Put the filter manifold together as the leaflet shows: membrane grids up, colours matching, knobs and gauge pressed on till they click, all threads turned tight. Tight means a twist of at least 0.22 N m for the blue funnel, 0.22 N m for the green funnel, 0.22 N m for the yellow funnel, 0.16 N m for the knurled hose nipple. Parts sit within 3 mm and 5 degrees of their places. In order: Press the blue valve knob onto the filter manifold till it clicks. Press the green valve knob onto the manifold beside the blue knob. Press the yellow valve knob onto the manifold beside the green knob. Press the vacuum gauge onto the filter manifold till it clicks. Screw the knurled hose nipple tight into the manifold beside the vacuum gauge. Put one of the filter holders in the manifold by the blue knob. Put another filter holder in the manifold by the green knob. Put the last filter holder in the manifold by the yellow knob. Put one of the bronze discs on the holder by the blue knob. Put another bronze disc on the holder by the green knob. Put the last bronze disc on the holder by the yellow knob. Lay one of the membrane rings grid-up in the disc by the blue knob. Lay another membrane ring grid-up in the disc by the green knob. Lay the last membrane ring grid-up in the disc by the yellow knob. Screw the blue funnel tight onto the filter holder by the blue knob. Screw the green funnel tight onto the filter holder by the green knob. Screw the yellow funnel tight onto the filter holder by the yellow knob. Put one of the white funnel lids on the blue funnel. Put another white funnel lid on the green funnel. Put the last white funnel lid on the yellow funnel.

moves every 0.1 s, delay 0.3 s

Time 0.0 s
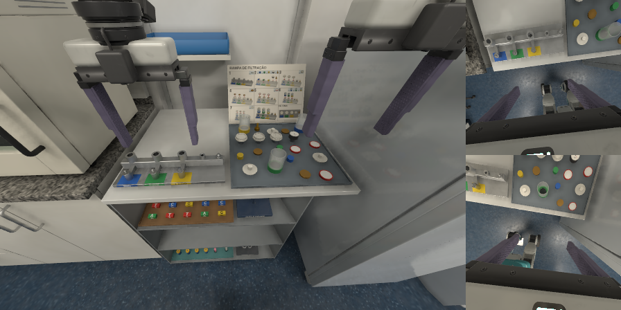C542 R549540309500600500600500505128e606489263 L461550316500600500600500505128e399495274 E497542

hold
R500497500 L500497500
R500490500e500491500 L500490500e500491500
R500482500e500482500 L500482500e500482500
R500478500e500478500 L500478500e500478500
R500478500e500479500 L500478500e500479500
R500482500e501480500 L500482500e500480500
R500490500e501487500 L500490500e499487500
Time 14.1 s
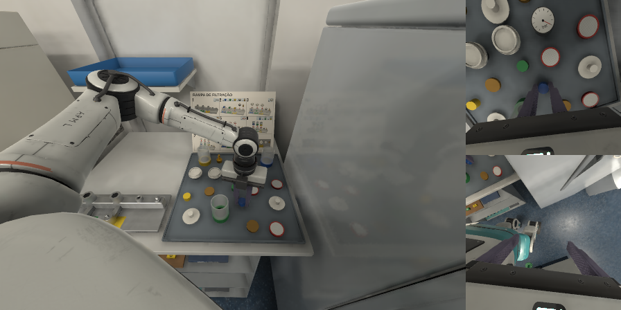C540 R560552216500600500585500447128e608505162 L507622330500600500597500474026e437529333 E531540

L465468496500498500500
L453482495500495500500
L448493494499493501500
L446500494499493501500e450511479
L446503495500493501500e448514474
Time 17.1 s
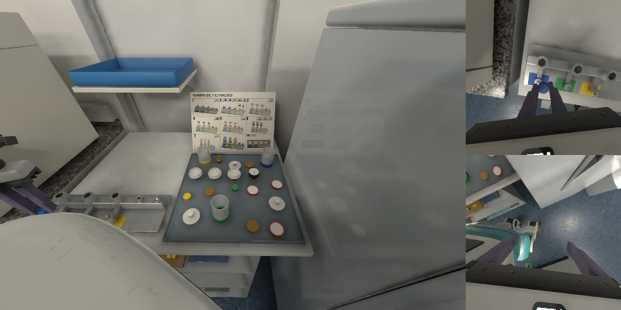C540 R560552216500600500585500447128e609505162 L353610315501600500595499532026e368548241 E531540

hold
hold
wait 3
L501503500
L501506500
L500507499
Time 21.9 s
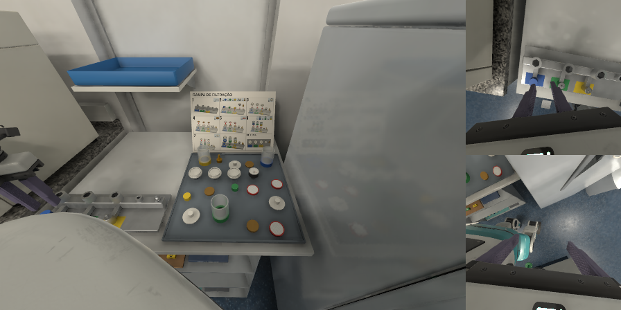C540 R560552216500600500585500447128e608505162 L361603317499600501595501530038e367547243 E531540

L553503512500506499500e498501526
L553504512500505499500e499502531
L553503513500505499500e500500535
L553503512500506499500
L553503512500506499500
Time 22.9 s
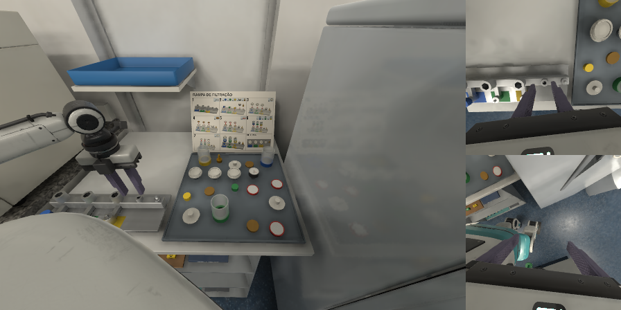C540 R560552216500600500585500447128e608505162 L419606330499600500600501508041e368543276 E531540

L552503512500506499500
L552503512500505499500
L553503513501505499500e538491541
L553503513501506499500
L553502513501506499500
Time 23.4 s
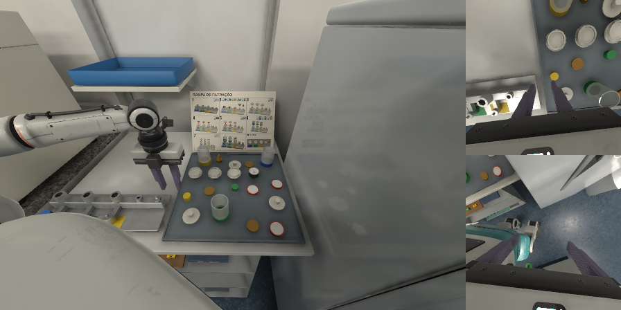C540 R560552216500600500585500447128e608505162 L451608337499600499600501497041e385538308 E531540

L553503512500506499500
L552504512500506499500
L551506512501506499500
L549508511501506499500e547500518
L537513509501504499500e538502512
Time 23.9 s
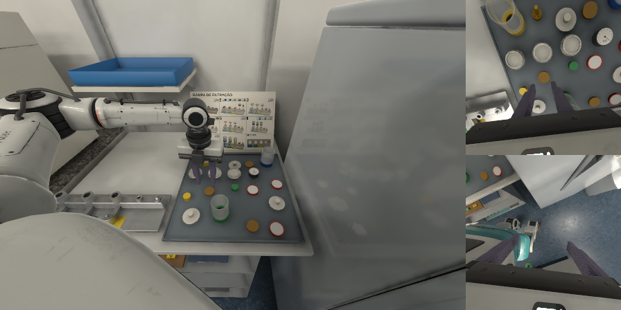C540 R560552216500600500585500447128e608505162 L477610343499600500599501487041e405535324 E531540

L524516506e523504506
L510513504
L503506502
L499503500500501500500
hold
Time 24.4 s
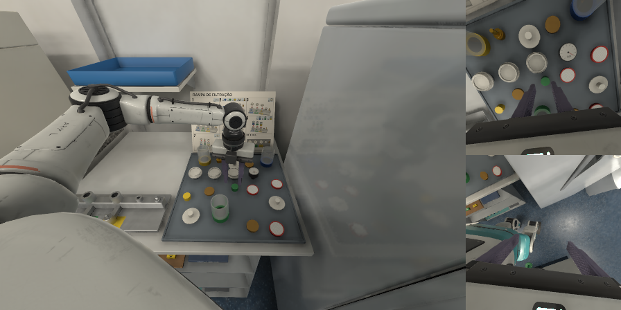C540 R560551216500600500585500447128e608505162 L500616348500600500598500479041e428536333 E531540

L500500500500500500500
hold
hold
L500509500
L500517500
L500519500
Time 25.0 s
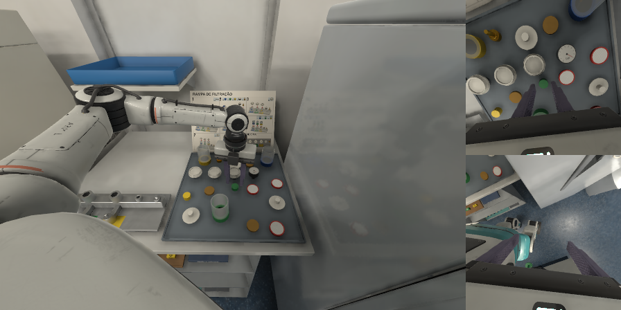C540 R560551216500600500585500447128e608505162 L500617348500600500598500479041e428536333 E531540

L500517500
L500510500
L500503500
hold
L500500500500500500460
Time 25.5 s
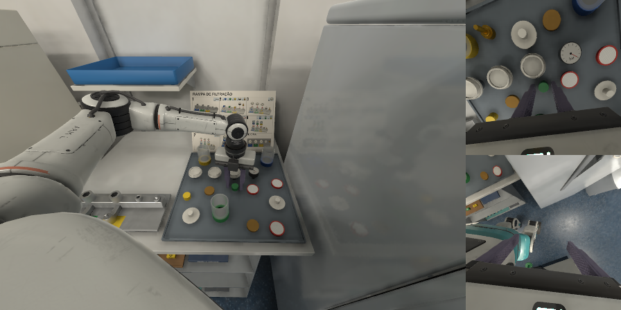C540 R560551216500600500585500447128e608505162 L500624348500600500598500479041e429539333 E531540

hold
L500500500
hold
hold
hold
L499487500
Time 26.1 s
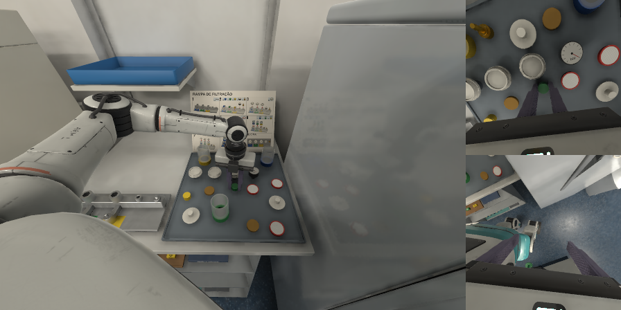C540 R560551216500600500585500447128e608505162 L500625348500600500598500479026e429540333 E531540

L495473499
L482466495500499500500
L468468491500498500500e466486490
L458475488500495500500e458489485
L452484486499492501500e453494480
L449492486499492501500
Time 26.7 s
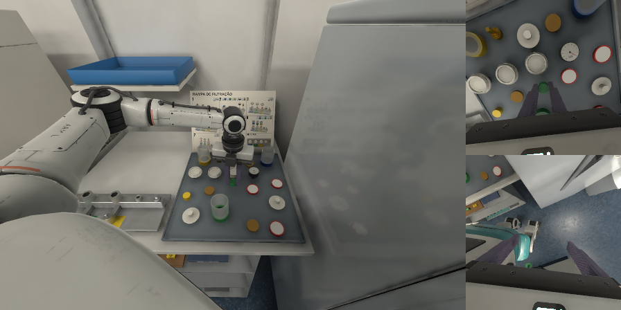C540 R560551216500600500585500447128e608504162 L495614346500600501598500480026e419535330 E531540

L448495486499493501500
L448497486499493501500
L448498486499493500500
L448499485499494500500
L448499485500494501500
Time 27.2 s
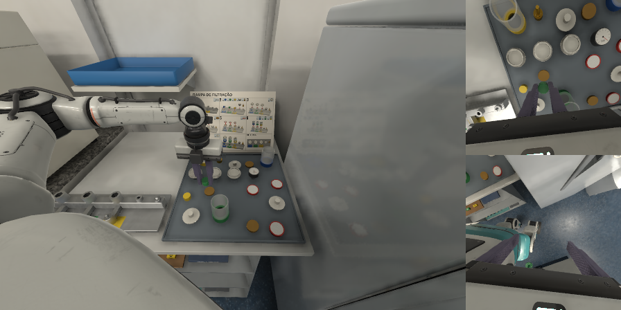C540 R560552216500600500585500447128e608505162 L471608340500600501600500491026e398535320 E531540

L448499486500493501500
L448499486499493501500
L448499485499494501500e477512448
L449498486500494501500e481513447
L449498486500493501500e487512449
